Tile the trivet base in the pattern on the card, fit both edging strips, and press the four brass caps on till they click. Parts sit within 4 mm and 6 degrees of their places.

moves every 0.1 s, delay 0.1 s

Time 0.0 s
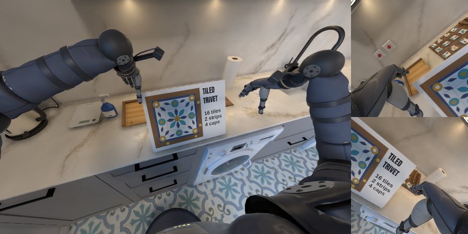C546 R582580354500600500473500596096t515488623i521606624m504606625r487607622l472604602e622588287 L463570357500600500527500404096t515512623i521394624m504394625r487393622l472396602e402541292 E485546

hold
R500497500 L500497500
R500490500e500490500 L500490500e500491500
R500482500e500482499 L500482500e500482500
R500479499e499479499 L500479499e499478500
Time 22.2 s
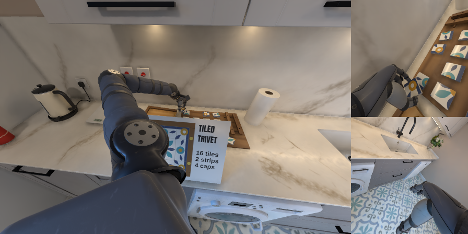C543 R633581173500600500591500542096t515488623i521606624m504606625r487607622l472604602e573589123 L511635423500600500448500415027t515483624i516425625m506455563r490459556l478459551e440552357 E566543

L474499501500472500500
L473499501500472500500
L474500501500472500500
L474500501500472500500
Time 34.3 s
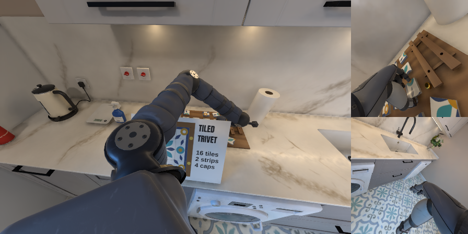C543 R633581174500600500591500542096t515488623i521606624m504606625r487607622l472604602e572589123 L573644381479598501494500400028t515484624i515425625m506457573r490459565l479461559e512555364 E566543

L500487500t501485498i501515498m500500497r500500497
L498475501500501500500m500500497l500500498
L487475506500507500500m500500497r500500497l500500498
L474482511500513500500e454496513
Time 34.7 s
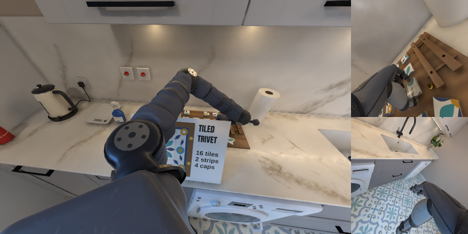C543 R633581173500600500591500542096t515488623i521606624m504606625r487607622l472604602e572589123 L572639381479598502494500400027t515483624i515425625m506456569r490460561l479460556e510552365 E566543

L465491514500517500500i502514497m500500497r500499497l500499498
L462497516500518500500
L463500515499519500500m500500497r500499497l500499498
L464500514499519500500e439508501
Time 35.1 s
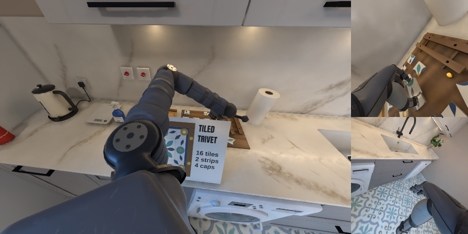C543 R633581173500600500591500542096t515488623i521606624m504606625r487607622l472604602e573589123 L559635386480598506471500404027t515483624i515426625m506456566r490459558l479460553e489552369 E566543

L464500514500519500500
L462500516501518500500m500499498r499499499l500499499
L462499516500518499500
L462500515499519500500
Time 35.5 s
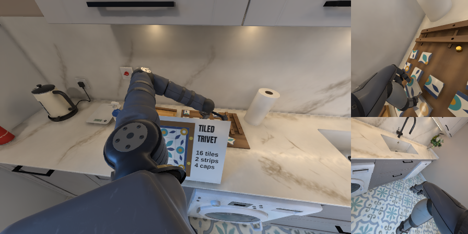C543 R633581173500600501591500542096t515488623i521606624m504606625r487607622l472604602e572589123 L544634393482598512446500416027t515483624i515426625m507456564r490458557l478459552e464555367 E566543

L463500515500519500500
L463500515500519500500
L463500515500519500500
L463500516500519500500
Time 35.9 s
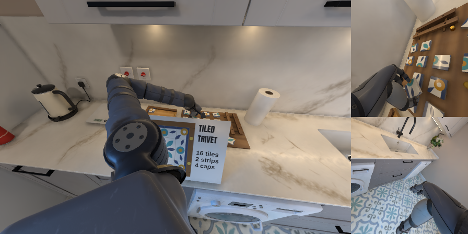C543 R633581173500600500591500542096t515488623i521606624m504606625r487607622l472604602e573589123 L528635399486598516425500434028t515483624i515426625m507455562r490458556l478458551e443557359 E566543

L463500516500519500500
L463500516500519500500e477497483
L464500515500518500500e483495487
L466499515500517500500
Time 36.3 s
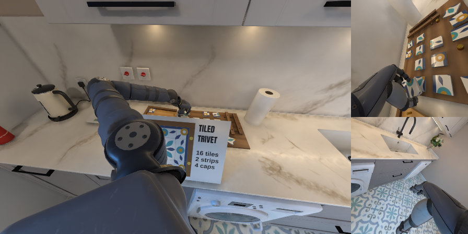C543 R633581173500600500591500542096t515488623i521606624m504606625r487607622l472604602e573589123 L512635406491598519410500457028t515483624i515426625m507455562r490458556l478458551e431557351 E566543

L466500515500517500500
L465500515500518500500
L464500515500519500500
L464500515500520500500
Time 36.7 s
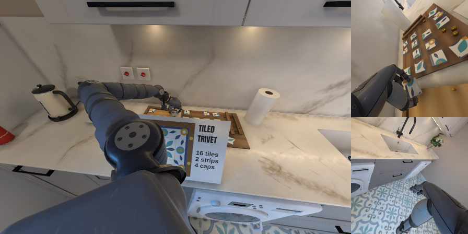C543 R633581173500600500591500542096t515488623i521606624m504606625r487607622l472604602e572589123 L497635412495598520402500480028t515483624i515426625m507455562r490458556l478458551e425558346 E566543

L462500516500520500500
L460501517500519500500
L462503516500516500500
L467506515500513500500
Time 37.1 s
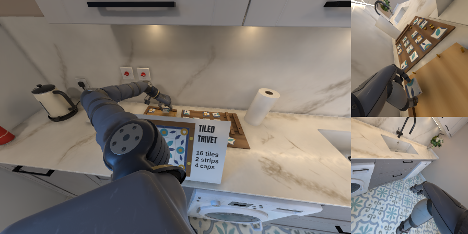C543 R633581173500600500591500542096t515488623i521606624m504606625r487607622l472604602e572589123 L481635419502598521400500508028t515483624i515426625m507455562r490458556l478458551e426565346 E566543

L478505510500508501500
Lt499485498r500499499
L498500500
hold
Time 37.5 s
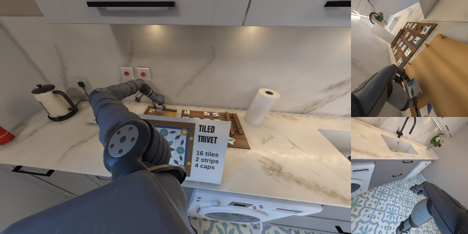C543 R633581173500600500591500542096t515488623i521606624m504606625r487607622l472604602e572589123 L471637423505598520402500521028t515483624i515426625m507455562r490458556l478458551e430566349 E566543

hold
hold
L500507500500498500500
L500513500500497500500t502485498
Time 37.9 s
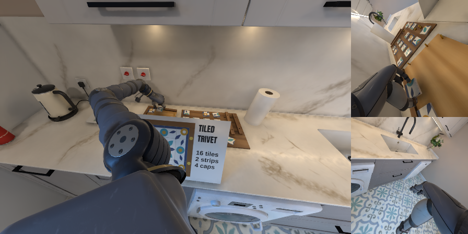C543 R633581174500600500591500542096t515488623i521606624m504606625r487607622l472604602e572589123 L471637423504598520402500521028t513483624i515426625m507455562r490457556l478458551e430566349 E566543

L500514500
L500510500501499500500
L501506502
L501502503
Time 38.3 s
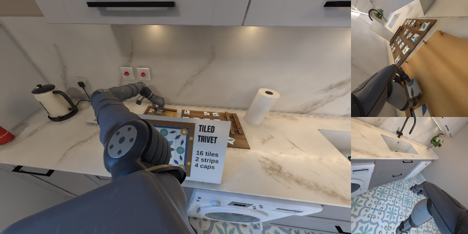C543 R633581173500600500591500542096t515488623i521606624m504606625r487607622l472604602e572589123 L471642423503598521402500518028t514483624i515426625m507455562r490457556l478458551e430568349 E566543

hold
L500500501
hold
hold
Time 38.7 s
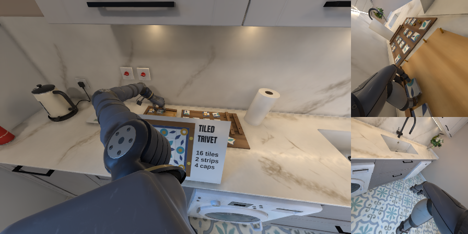C543 R633581173500600500591500542096t515488623i521606624m504606625r487607622l472604602e572589123 L471642424503598521402500518028t514483624i515426625m507455562r490457556l478458551e431568350 E566543

L500500500500500501500t501492499i501507499
L501499500500500503500t499500500i500501500
L502497500501500506500t500502500i500499500
L502496499502500509500t500503500i500497500
L502496499502500511500t500503500i500496500
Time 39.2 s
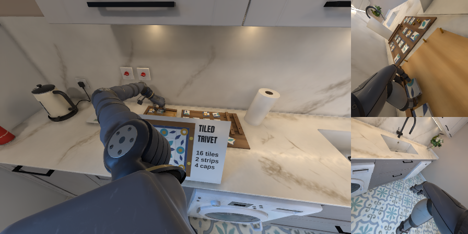C543 R633581173500600500591500542096t515488623i521606624m504606625r487607622l472604602e572589123 L472642424499598521402495518030t514485625i515425625m507455562r490457556l478458551e431567350 E566543

L500496499502500511500t500503500i500495500m500501503r500501502l500501501
L493498501t501502500m500501506r500502506l500500503
L485499503i500498500m500500507r500501504l500501504
L483500504t501500500i500499500m500500506r500503504
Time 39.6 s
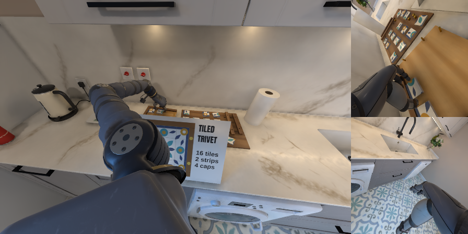C543 R633581173500600500591500542096t515488623i521606624m504606625r487607622l472604602e572589123 L470640424486596524403481518035t514488625i515420625m507456565r490458558l478459552e431563350 E566543

L487500503500500500500m500500506r500501505l501503504
Ll501502503
L498500500l501501503
Lr500500502
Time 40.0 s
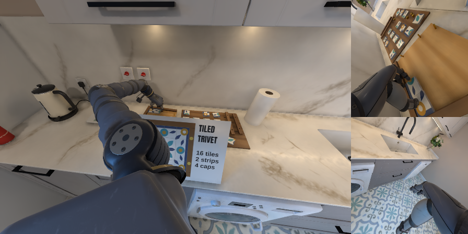C543 R633581173500600500591500542096t515488623i521606624m504606625r487607622l472604602e573589123 L465640425486596524403482518035t515488625i515419625m507457573r490460564l478461557e431563350 E566543

Lr500500501l500500502
L500500500
L501498500
L501494500
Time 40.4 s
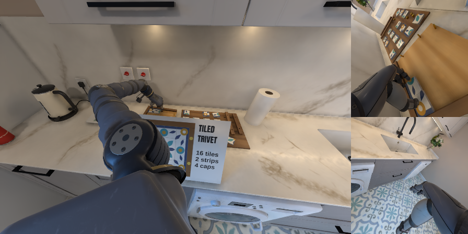C543 R633581173500600500591500542096t515488623i521606624m504606625r487607622l472604602e572589123 L465640425486596524403481518035t515488625i515419625m506456574r490460566l478461560e430563350 E566543

L501487499
L501483499l501500500
L500488500
hold
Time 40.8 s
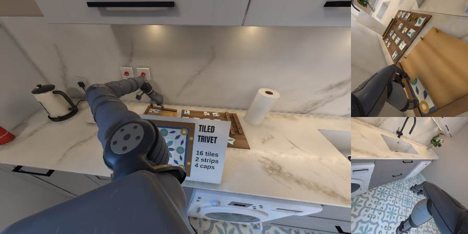C543 R633581173500600500591500542096t515488623i521606624m504606625r487607622l472604602e572589123 L466635425486596524403481518035t515488625i515419625m506456574r490460566l479461560e429562349 E566543

hold
hold
hold
hold
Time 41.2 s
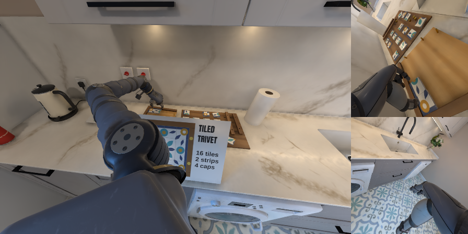C543 R633581173500600500591500542096t515488623i521606624m504606625r487607622l472604602e572589123 L465635425486596524403481518035t515488625i515419625m506456574r490460566l479461560e429562349 E566543

Le499505498
Le499510498
Le499513497
L500500500e500515498
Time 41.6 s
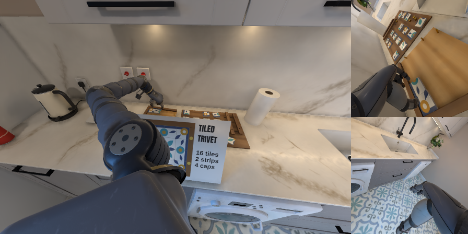C543 R633580173500600500591500542096t515488623i521606624m504606625r487607622l472604602e572589123 L466635425486596524403481518035t515488625i515419625m506456574r490460566l479461560e429564348 E566543

Le500516496
hold
Le500506498
hold
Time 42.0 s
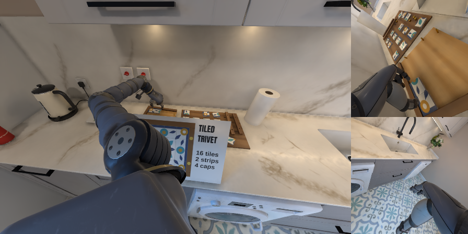C543 R633581173500600500591500542096t515488623i521606624m504606625r487607622l472604602e573589123 L466635425486596524403481518035t515488625i515419625m506456574r490460566l479461560e429569347 E566543

hold
L503499500500499500500
L515499499500493500500
L529499498500486499500
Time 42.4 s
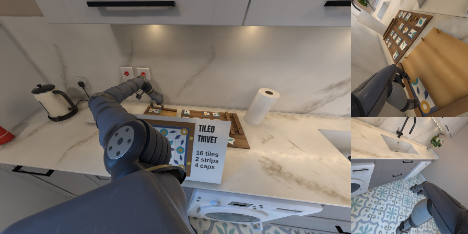C543 R633580173500600500591500542096t515488623i521606624m504606625r487607622l472604602e573589123 L467634425485596524403481516035t515488625i515419625m506456574r490460566l479461560e429570347 E566543

L543499497500479498500
L553499496500474497500
L557500496501472497500e509490510
L557500496501472497500e514489513
